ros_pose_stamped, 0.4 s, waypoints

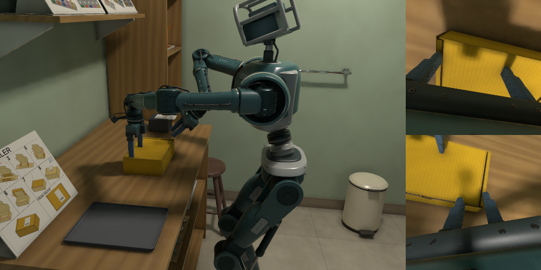R 416 -99 123, 72 1 -70, 31 -90 30, 34. L 547 55 87, 1 1 -100, 0 -100 -1, 109. Base. Camera 111 1383 649, 11 -94 -34, -99 -12 2
right_pose: {position: {x: 0.4157, y: -0.0987, z: 0.1231}, orientation: {x: 0.898, y: 0.206, z: 0.380, w: 0.079}}
right_gripper: {position: 0.0341}
left_pose: {position: {x: 0.5468, y: 0.0548, z: 0.0873}, orientation: {x: -1.000, y: 0.001, z: -0.004, w: 0.005}}
left_gripper: {position: 0.1090}
base: {forward: 0.0000, left: 0.0000, turn_left: 0.000}

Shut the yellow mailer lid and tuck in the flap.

right_pose: {position: {x: 0.4373, y: -0.2182, z: 0.1267}, orientation: {x: 0.856, y: 0.353, z: 0.347, w: 0.151}}
left_pose: {position: {x: 0.5411, y: 0.0767, z: 0.1211}, orientation: {x: -0.996, y: 0.084, z: 0.003, w: 0.018}}
left_gripper: {position: 0.1100}
